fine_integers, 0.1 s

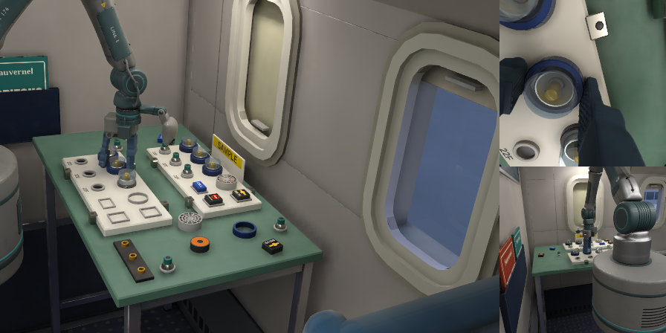R 466 60 38, 0 0 -100, 84 -54 0, 57. Base. Camera -18 -1403 755, 47 78 -41, 88 -47 9
46638,5989,3844,-27597,-14987,11,5675,0,0,0

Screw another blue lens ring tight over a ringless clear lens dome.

46663,5945,3829,-27617,-14945,26,5233,-2,-7,0
